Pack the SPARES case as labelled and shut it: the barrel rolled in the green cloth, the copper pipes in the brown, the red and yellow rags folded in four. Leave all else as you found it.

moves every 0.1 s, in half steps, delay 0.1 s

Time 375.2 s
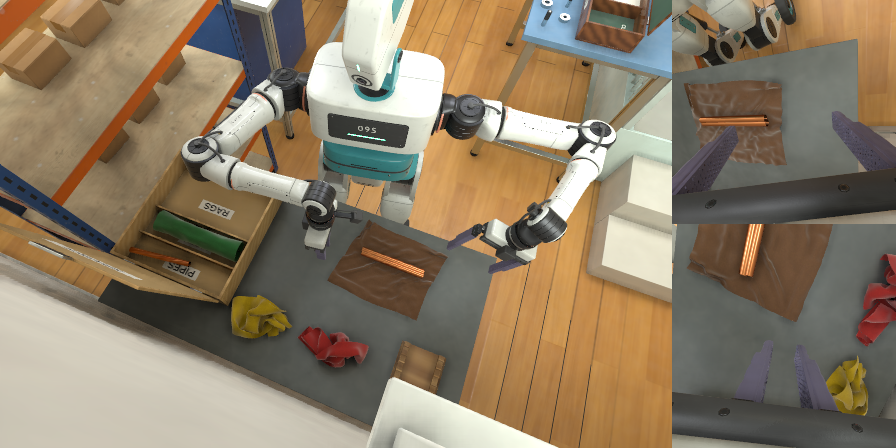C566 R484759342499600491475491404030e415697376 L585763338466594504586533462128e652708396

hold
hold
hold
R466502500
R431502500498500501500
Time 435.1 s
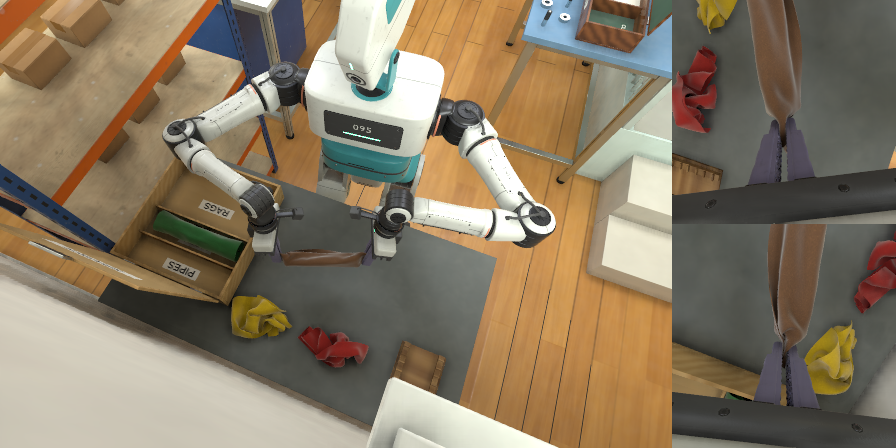C566 R451763339503599484495484401007e395709400 L513763336477596485501516599007e602707338

B500500492
B500500492
B500500491
B500500492
B500500493
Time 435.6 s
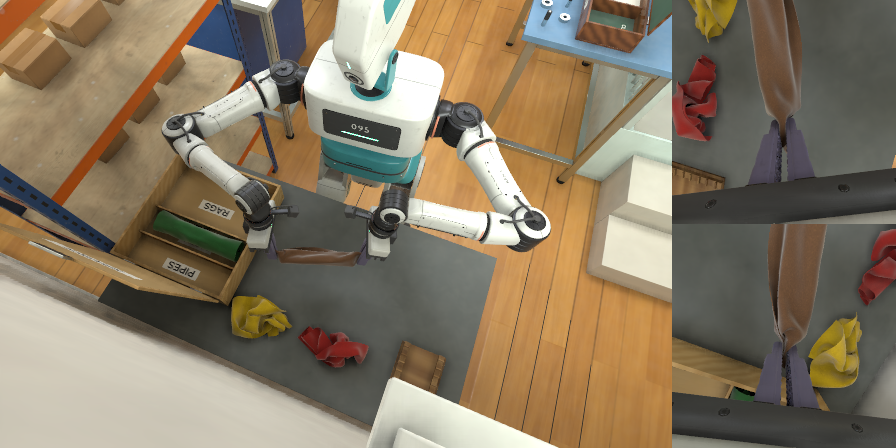C566 R448763341502599484492484402007e394709404 L509763336477596486505516599007e599707335

B500500493
B500500493
B500500494
B500500494
B500500495
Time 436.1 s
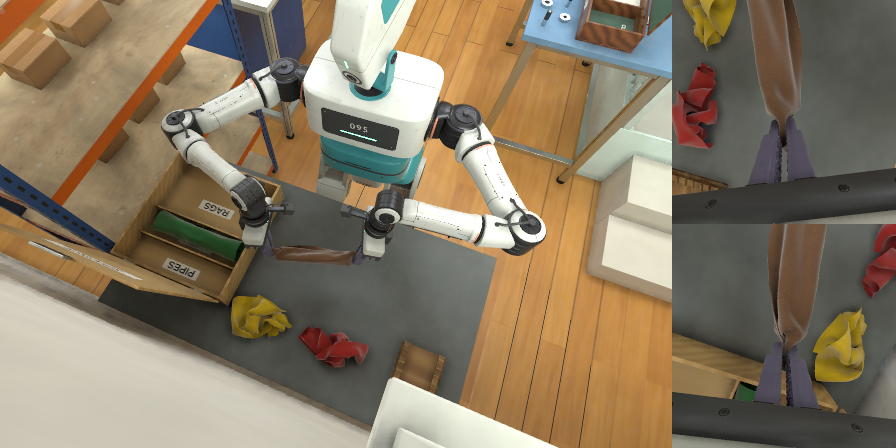C566 R445763343502599484489484402007e393709408 L506763337476596487507516599007e596707333

B500500496
B500500496
B500500496
hold
B500500498
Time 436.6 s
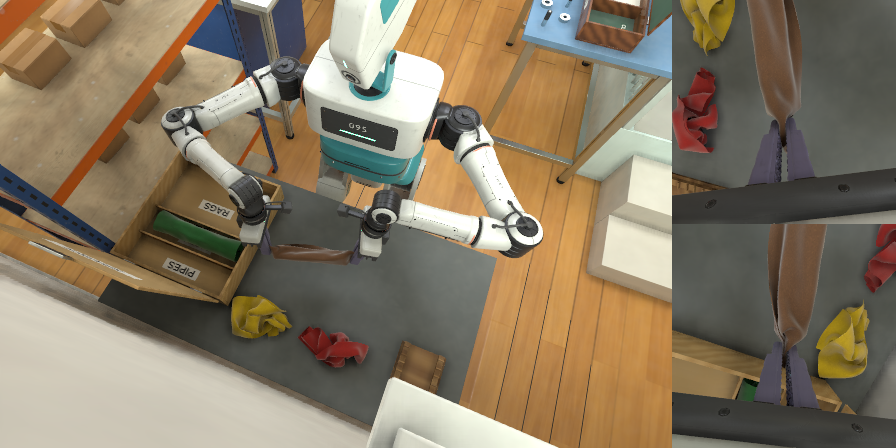C566 R443763344501599484488484402007e393709410 L505763337476596487509516598007e594707332

hold
hold
hold
B500500499
hold
B500500498
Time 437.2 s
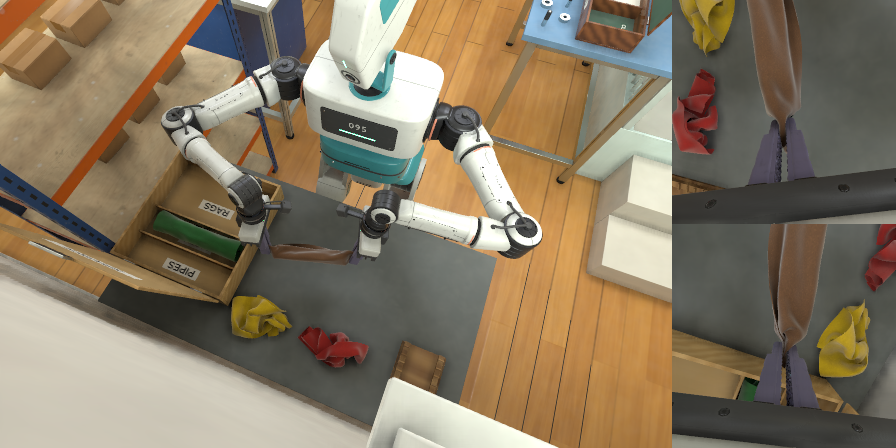C566 R443763344501599484487485402007e393709410 L504763337476596487509516598007e594707332

B500500497
B500500496
B500500495
B500500495
B500500495
